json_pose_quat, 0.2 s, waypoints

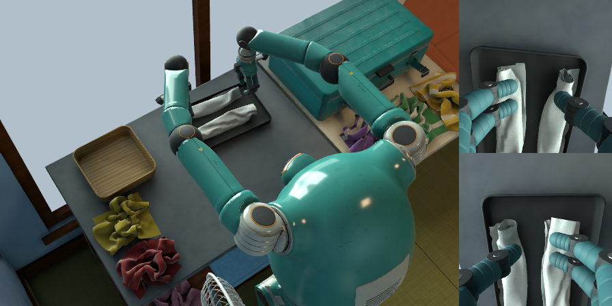R 614 -117 891, -3 0 -100, -100 1 3, 28, tips 0 -23 145, 12 22 146, -12 22 146. L 626 135 896, -2 0 -100, 100 -1 -2, 37, tips 0 28 145, 12 -26 146, -12 -26 146. Base. Camera -393 620 2466, 43 -29 -85, -53 -85 2
{"right": {"position": [0.614, -0.117, 0.891], "rotation": [0.012, 0.702, -0.712, -0.011], "gripper": 0.028, "thumb": [0.000, -0.023, 0.145], "index": [0.012, 0.022, 0.146], "middle": [-0.012, 0.022, 0.146]}, "left": {"position": [0.626, 0.135, 0.896], "rotation": [0.009, -0.712, -0.702, 0.007], "gripper": 0.037, "thumb": [0.000, 0.028, 0.145], "index": [0.012, -0.026, 0.146], "middle": [-0.012, -0.026, 0.146]}, "base": [0.000, 0.000, 0.000]}

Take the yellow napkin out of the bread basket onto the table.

{"right": {"position": [0.615, -0.117, 0.893], "rotation": [0.011, 0.702, -0.712, -0.010], "index": [0.012, 0.023, 0.146]}, "left": {"position": [0.615, 0.162, 0.899], "rotation": [0.008, -0.712, -0.702, 0.007], "gripper": 0.078, "thumb": [0.000, 0.052, 0.145], "index": [0.012, -0.051, 0.146], "middle": [-0.012, -0.051, 0.146]}}
